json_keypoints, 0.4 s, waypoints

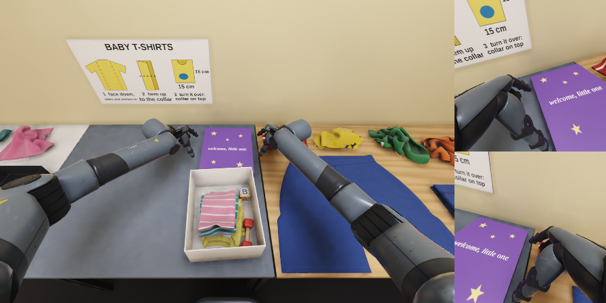R 718 -148 99, 3 42 -91, 99 -13 -3, 70, tips 17 -13 122, 29 104 124, 6 44 75, -13 41 67. L 714 151 94, -1 -42 -91, -100 -7 4, 70, tips 16 12 122, 29 -105 124, 6 -43 75, -13 -40 67. Base. Head 0 49. Camera 129 0 714, 66 0 -75, 0 -100 0
{"right": {"points": [714.5, -198.4, 207.7, 673.4, -142.8, 99.9, 762.5, -154.0, 97.5], "thumb": [16.7, -12.6, 121.5], "index": [28.8, 103.7, 124.3], "middle": [5.6, 43.8, 74.7], "ring": [-13.1, 40.6, 66.9]}, "left": {"points": [715.1, 201.7, 203.0, 669.6, 147.8, 96.0, 759.3, 153.9, 92.6], "thumb": [16.5, 12.4, 121.7], "index": [28.9, -104.8, 123.8], "middle": [5.6, -43.4, 74.6], "ring": [-13.1, -40.3, 66.6]}, "base": [0.0, 0.0, 0.000], "head": [0.002, 0.850]}

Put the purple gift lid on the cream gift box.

{"right": {"points": [718.0, -195.7, 145.0, 677.8, -140.1, 36.8, 767.2, -151.4, 35.2], "thumb": [16.3, -13.0, 122.4], "index": [28.7, 105.6, 124.2], "middle": [5.6, 43.7, 74.6]}, "left": {"points": [717.6, 200.1, 138.9, 672.0, 146.1, 31.8, 762.4, 152.5, 28.5], "thumb": [16.6, 12.5, 121.7], "index": [29.0, -105.0, 123.7], "middle": [5.6, -43.4, 74.5], "ring": [-13.2, -40.3, 66.7]}, "base": [0.1, 0.0, 0.000], "head": [0.000, 0.850]}
